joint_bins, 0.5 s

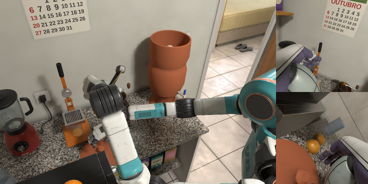R joints 59 11 -52 45 64 -42 -43, 727 -43 908, 29 -4 -96, 56 82 14, 53, tips 15 14 122, 21 82 123, 4 82 123, -12 82 119, -27 84 106. L joints 73 13 -15 89 59 -90 53, 602 26 1381, -2 -79 -61, -99 10 -9, 93, tips 15 10 122, 21 -103 119, 4 -105 123, -13 -106 119, -28 -101 98. Torso joints 487. Camera 300 534 1820, 26 -73 -63, -94 -34 0

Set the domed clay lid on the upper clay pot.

123 115 135 94 143 144 92 98 128 135 127 128 124 128 128 125 128 128 126 128 128 127 128 128 128 128 128 128 128 128 255 128 128 128 128 128 128 128 128 128 128 128 128 128 128 128 128
